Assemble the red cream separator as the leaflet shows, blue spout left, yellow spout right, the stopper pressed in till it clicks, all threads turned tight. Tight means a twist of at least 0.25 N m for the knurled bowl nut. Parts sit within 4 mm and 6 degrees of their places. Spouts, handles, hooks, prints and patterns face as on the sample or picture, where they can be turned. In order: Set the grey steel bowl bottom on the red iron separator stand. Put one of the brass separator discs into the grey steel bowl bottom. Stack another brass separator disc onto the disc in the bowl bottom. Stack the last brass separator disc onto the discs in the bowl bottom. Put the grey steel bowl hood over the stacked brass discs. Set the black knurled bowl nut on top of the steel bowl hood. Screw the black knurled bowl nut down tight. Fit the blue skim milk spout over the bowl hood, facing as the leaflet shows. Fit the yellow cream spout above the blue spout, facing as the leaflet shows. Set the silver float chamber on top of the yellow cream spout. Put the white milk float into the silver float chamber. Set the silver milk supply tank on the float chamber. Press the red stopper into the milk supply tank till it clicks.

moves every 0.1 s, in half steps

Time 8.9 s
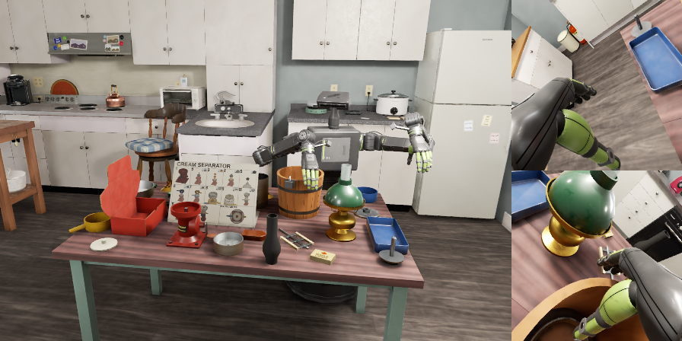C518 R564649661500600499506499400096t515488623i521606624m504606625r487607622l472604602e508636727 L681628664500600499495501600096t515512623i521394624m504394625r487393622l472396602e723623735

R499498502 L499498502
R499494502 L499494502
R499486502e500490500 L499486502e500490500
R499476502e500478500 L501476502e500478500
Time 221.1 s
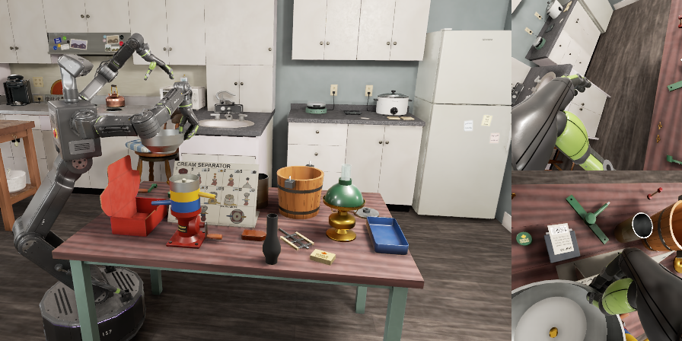C518 R416599681461588474573547550000t515540624i519553626m503551626r488547621l472549609e390574618 L368541775500600501417501444096t515529613i521378614m504378615r487377611l471381591e291533795

R559482415e479494463
R558482412498496499500
R555484409
R553482409499496502500
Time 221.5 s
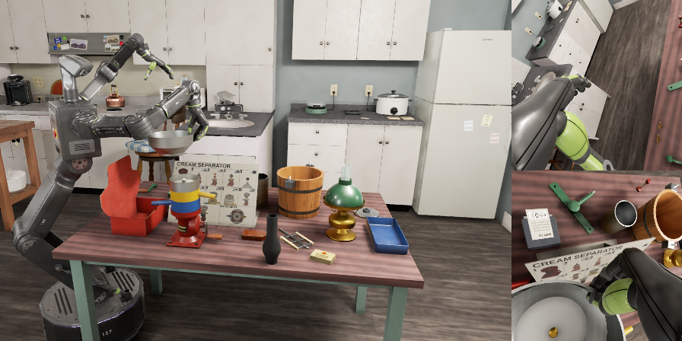C518 R429596661462589473572546551000t515540624i519553626m503551626r488547621l472549609e386573610 L368541775500600501417501444096t515529613i521378614m504378615r487377611l471381591e291533795

R548484410498496501500
R545484407498496501500
R542486404
R536488400498496499500
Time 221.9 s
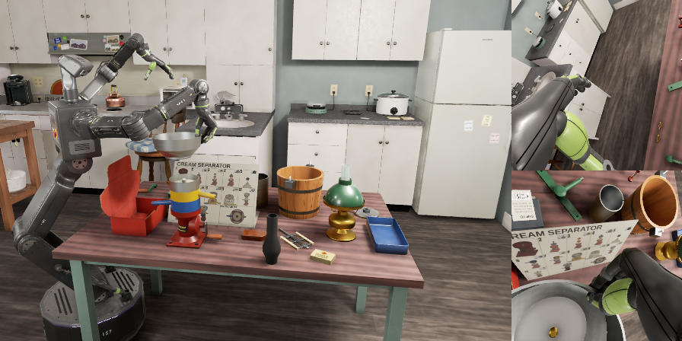C518 R440594640462589473571546553000t515540624i519553626m503551626r488547621l472549609e384573607 L368541775500600501417501444096t515529613i521378614m504378615r487377611l471381591e291533795

R532494403
R529502411498496501500t501518493i500484493m501495497
R526512422
R516526450
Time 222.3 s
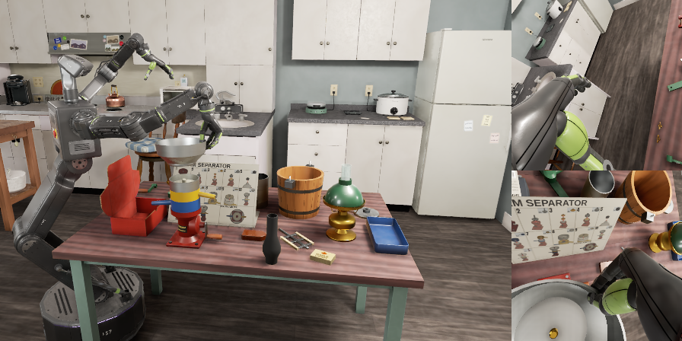C518 R446596623463589472570546555000t514539624i516552626m504551626r488547621l472549609e383573606 L368540775500600501417501444096t515529613i521378614m504378615r487377611l471381591e291533795

R507536475e491506489
R500532492i503483493e493506488 Le504498499
R498524501
R495512503
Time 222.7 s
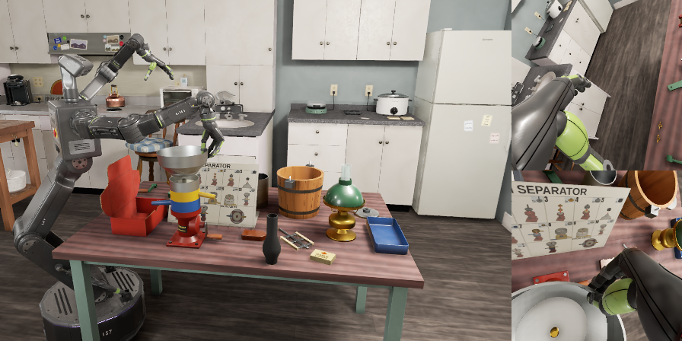C518 R447604619463588471570547554000t515539624i521552626m504551626r488547621l472549609e381575603 L368541775500600501417501444096t515529613i521378614m504378615r487377611l471381591e291533796

Ri500484493
hold
Ri497487495r500498499
Ri493490496
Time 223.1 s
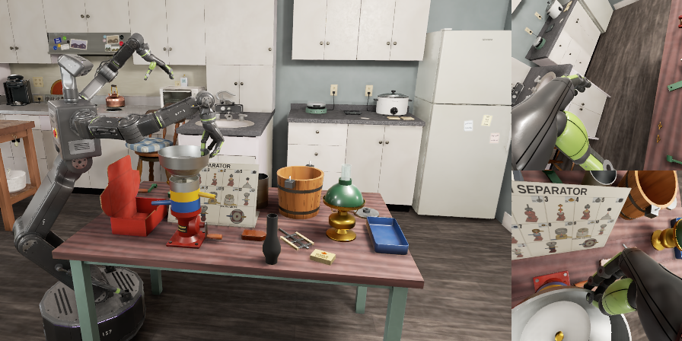C518 R447604619463589471570546555000t516539624i526549625m504551626r487548622l472549609e381575603 L368541775500600501417501444096t515529613i521378614m504378615r487377611l471381591e291533795

hold
Ri496486494m500494498
R495494503
hold
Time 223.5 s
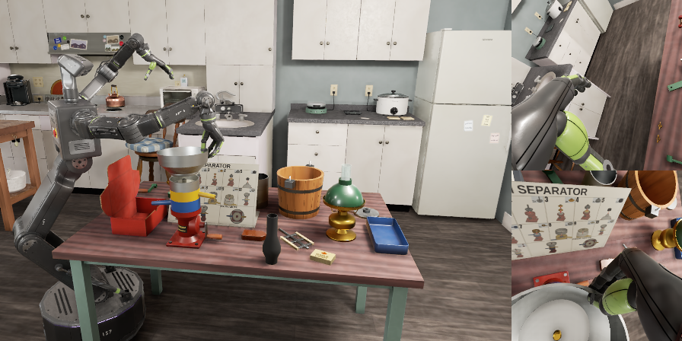C518 R447604620463589471570547555000t513539624i518552626m503551626r488546621l472549609e381575603 L368541775500600501417501444096t515529613i521378614m504378615r487377611l471381591e291533795

Rt504519493i501485494m501495498
hold
R496496501
R496496501499500502500
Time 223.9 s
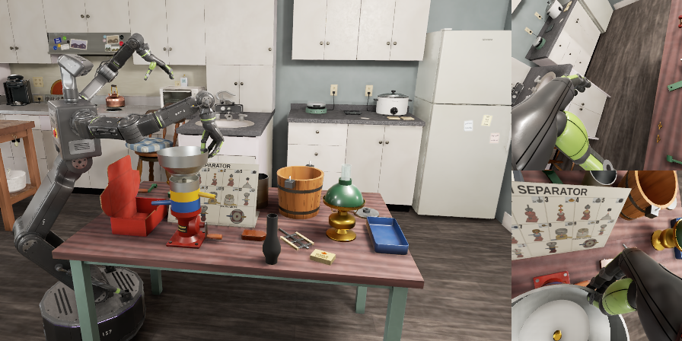C518 R447604620463589471570546555000t514539624i522551626m504551626r488546621l472549609e381575603 L368541775500600501417501444096t515529613i521378614m504378615r487377611l471381591e291533795

R496498501501500502500
R498498501505500505500
R500500500509500507500
R500506500509500507500
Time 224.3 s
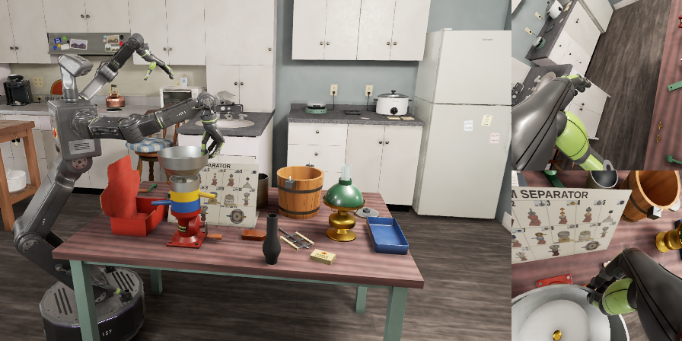C518 R448605619461589476568545557000t514539624i522551626m504551626r488546621l472549609e382575604 L368541775500600501417501444096t515529613i521378614m504378615r487377611l471381591e291533795

R498514501
R497518503
R496518501
R496512501
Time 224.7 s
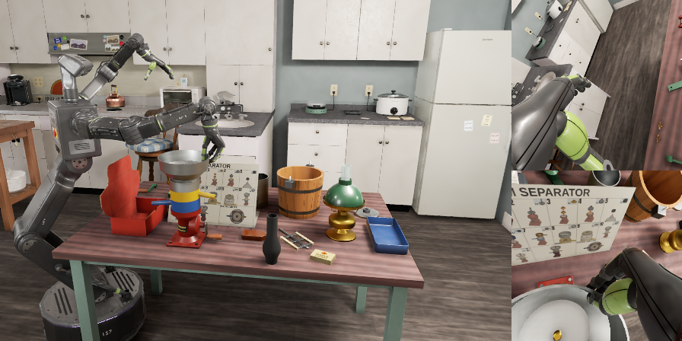C518 R448610620460589477568545558000t514539624i522551626m504551626r488546621l472549609e382577603 L368541775500600501417501444096t515529613i521378614m504378615r487377611l471381591e291533795

R496510501
R496506501t504518493
hold
hold
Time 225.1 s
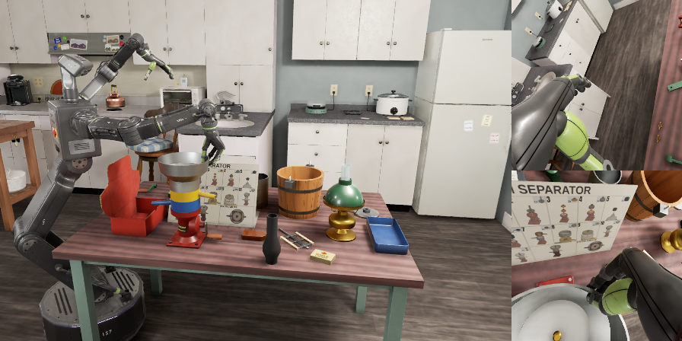C518 R448611620460589477568545558000t515539624i522551626m504551626r488546621l472549609e381577603 L368541775500600501417501444096t515529613i521378614m504378615r487377611l471381591e291533795

R496498501500500500500t503514495i498489495m500497498
R498496501t501505499i499496499m500499500
Rt500499500i500501500m500501500r500501500l500501500
Rt500497500i501503500m500503500r500504500l500504500
